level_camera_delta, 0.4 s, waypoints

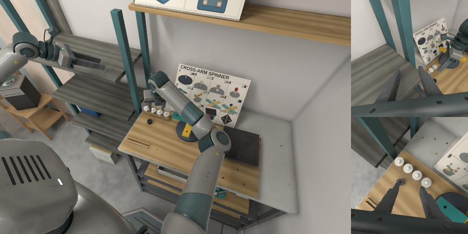R -95 704 638, -13 95 27, 98 8 17, 56. L -347 463 697, 68 57 46, 56 0 -83, 50. Camera 851, 1 77 64, 100 -2 0

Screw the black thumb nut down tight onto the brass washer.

R450550508472524491500 L498500501500499500500
